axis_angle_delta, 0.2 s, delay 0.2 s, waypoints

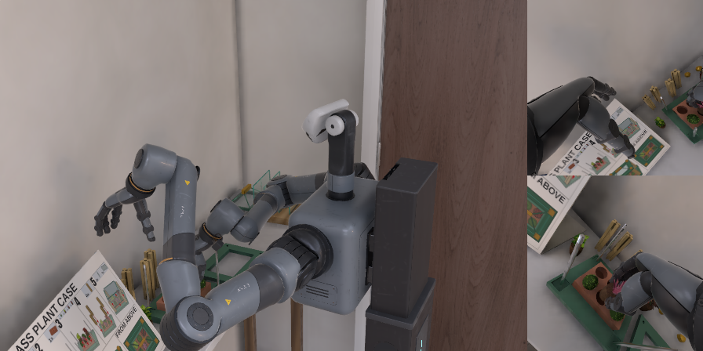R 440 100 89, 1 0 -100, 94 34 1, 26, tips 17 26 124, 26 69 124, 6 68 125, -14 43 57. L 449 300 332, 0 0 -100, -100 0 0, 96, tips 17 13 122, 29 -106 123, 6 -107 125, -18 -107 121. Camera -452 1290 1015, 44 -81 -39, -88 -47 -3

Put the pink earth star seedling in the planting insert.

right position: -0.1 -0.2 -1.9; rotation: -0.09 0.14 -0.98 0.8; gripper: 1.2; thumb: 0.1 0.7 -0.1; index: 0.0 -0.4 -0.1; middle: 0.0 -0.2 -0.1; ring: 0.0 0.0 0.0
left position: 0.1 0.0 0.0; rotation: 0.57 0.81 -0.15 0.2
